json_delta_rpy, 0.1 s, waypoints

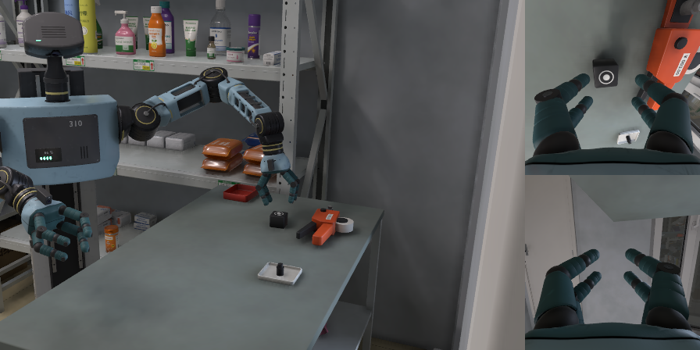R 680 -45 994, 83 45 -34, -48 88 0, 33, tips 18 -25 131, 19 25 131, -19 25 131, -19 -25 131. L 354 568 905, 19 10 -98, 65 73 20, 59, tips 19 38 131, 19 -38 131, -19 -38 131, -19 37 131. Base. Camera 1724 -145 1436, -86 41 -29, 42 91 2

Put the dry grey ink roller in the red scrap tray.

{"right": {"position": {"x": -0.1, "y": -0.2, "z": 0.1}, "rotation": {"roll": 0.1, "pitch": 0.0, "yaw": 0.4}, "thumb": {"thumb_x": 0.0, "thumb_y": -0.5, "thumb_z": 0.0}, "index": {"index_x": 0.0, "index_y": 0.2, "index_z": 0.0}, "middle": {"middle_x": 0.0, "middle_y": 0.2, "middle_z": 0.0}, "ring": {"ring_x": 0.0, "ring_y": -0.3, "ring_z": 0.0}}, "left": {"position": {"x": -0.3, "y": 11.2, "z": 0.0}, "rotation": {"roll": 0.1, "pitch": -0.4, "yaw": -0.6}, "grip": 0.51, "thumb": {"thumb_x": 0.0, "thumb_y": -2.0, "thumb_z": 0.0}, "index": {"index_x": 0.0, "index_y": 2.0, "index_z": 0.0}, "middle": {"middle_x": 0.0, "middle_y": 2.0, "middle_z": 0.0}, "ring": {"ring_x": 0.0, "ring_y": -3.0, "ring_z": 0.0}}}
